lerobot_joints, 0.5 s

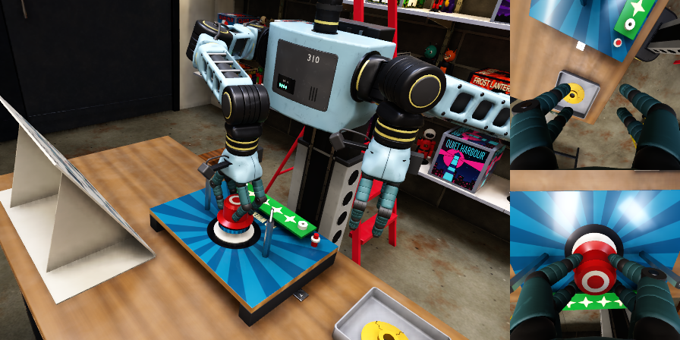R joints 98 -18 -103 55 -74 83 -20, 444 147 113, -3 -2 -100, 0 -100 2, 30, tips 20 -23 129, 19 24 131, -19 24 131, -19 -24 130. L joints 106 92 -90 124 -81 103 -123, 353 377 200, 0 0 -100, -91 -42 1, 63, tips 19 40 131, 19 -40 131, -19 -40 131, -19 40 131. Torso joints 716. Base. Camera 850 576 534, -63 -60 -49, -73 68 10
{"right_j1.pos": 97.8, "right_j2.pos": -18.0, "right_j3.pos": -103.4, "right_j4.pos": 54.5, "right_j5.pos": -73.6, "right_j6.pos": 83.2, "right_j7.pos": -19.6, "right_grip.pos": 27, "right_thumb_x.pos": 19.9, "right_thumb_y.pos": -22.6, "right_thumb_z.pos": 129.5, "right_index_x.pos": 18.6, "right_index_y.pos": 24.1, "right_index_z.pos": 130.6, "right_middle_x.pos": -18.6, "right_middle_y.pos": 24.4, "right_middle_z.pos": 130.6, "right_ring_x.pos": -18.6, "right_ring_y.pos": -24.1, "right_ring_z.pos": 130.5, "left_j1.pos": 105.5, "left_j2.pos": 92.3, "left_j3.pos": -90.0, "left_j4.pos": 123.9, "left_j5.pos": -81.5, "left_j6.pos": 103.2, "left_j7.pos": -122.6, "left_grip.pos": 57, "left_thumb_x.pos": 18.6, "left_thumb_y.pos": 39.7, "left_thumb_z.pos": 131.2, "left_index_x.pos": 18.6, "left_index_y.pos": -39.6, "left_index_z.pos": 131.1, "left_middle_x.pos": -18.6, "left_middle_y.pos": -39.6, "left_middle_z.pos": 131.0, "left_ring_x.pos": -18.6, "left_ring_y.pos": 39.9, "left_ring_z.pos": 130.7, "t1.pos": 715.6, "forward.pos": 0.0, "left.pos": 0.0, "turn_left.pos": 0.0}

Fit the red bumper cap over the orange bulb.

{"right_j1.pos": 97.8, "right_j2.pos": -17.9, "right_j3.pos": -103.4, "right_j4.pos": 54.8, "right_j5.pos": -73.6, "right_j6.pos": 83.2, "right_j7.pos": -19.5, "right_grip.pos": 34, "right_thumb_x.pos": 20.1, "right_thumb_y.pos": -27.3, "right_thumb_z.pos": 129.6, "right_index_x.pos": 18.6, "right_index_y.pos": 28.8, "right_index_z.pos": 130.8, "right_middle_x.pos": -18.6, "right_middle_y.pos": 29.1, "right_middle_z.pos": 130.8, "right_ring_x.pos": -18.6, "right_ring_y.pos": -28.9, "right_ring_z.pos": 130.6, "left_j1.pos": 105.6, "left_j2.pos": 92.5, "left_j3.pos": -89.9, "left_j4.pos": 124.2, "left_j5.pos": -81.5, "left_j6.pos": 103.2, "left_j7.pos": -122.5, "left_grip.pos": 57, "left_thumb_x.pos": 18.6, "left_thumb_y.pos": 39.9, "left_thumb_z.pos": 131.2, "left_index_x.pos": 18.6, "left_index_y.pos": -39.9, "left_index_z.pos": 131.1, "left_middle_x.pos": -18.6, "left_middle_y.pos": -39.7, "left_middle_z.pos": 131.0, "left_ring_x.pos": -18.6, "left_ring_y.pos": 40.2, "left_ring_z.pos": 130.7, "t1.pos": 716.2, "forward.pos": -0.1, "left.pos": 0.2, "turn_left.pos": 0.0}
